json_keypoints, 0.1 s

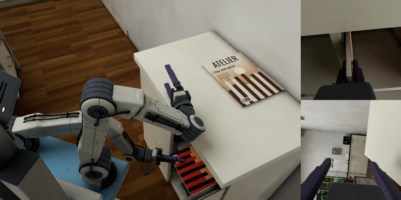R 602 -347 935, 82 57 0, 0 0 -100, 80. L 514 -459 518, 16 -99 0, 0 0 100, 7. Camera -51 -530 1540, 63 25 -73, 35 -94 -2
{"right": {"points": [503.2, -415.8, 934.6, 601.6, -347.2, 984.7, 601.7, -347.1, 884.7]}, "left": {"points": [494.5, -340.9, 518.9, 513.6, -459.4, 531.9, 513.7, -459.3, 505.0]}}

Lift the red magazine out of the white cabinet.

{"right": {"points": [503.3, -415.9, 934.5, 601.7, -347.3, 984.6, 601.8, -347.3, 884.6]}, "left": {"points": [492.7, -339.3, 529.0, 512.0, -457.9, 535.5, 511.9, -457.4, 515.5]}}
